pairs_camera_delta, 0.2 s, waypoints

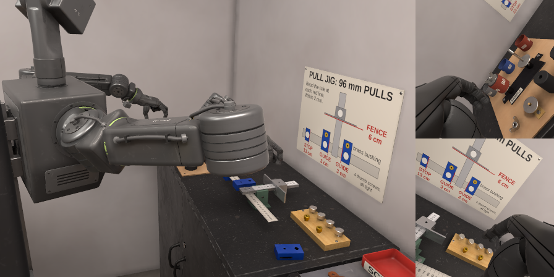R 133 64 919, 13 84 52, 97 -20 9, 77, tips 13 -6 104, 19 81 107, 5 86 105, -9 33 56, -18 33 50. L -204 -78 1443, 17 80 57, -94 30 -14, 53, tips 12 -6 104, 20 -72 105, 5 -72 106, -8 -34 56, -18 -33 50. Base. Camera 561, 2 -95 -33

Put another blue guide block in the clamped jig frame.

R: position x=+29 y=+57 z=-34 rotation rx=-4.3 ry=+3.6 rz=+0.1 index index_x=+0 index_y=+4 index_z=-1 middle middle_x=+0 middle_y=+0 middle_z=+0 ring ring_x=+0 ring_y=+0 ring_z=+0 little little_x=+0 little_y=-1 little_z=+0 | L: position x=+0 y=+0 z=+0 thumb thumb_x=+0 thumb_y=+0 thumb_z=+0 index index_x=+0 index_y=+0 index_z=+0 middle middle_x=+0 middle_y=+0 middle_z=+0 little little_x=+0 little_y=+0 little_z=+0 | base forward=+0 left=+0 turn_left=+0.0
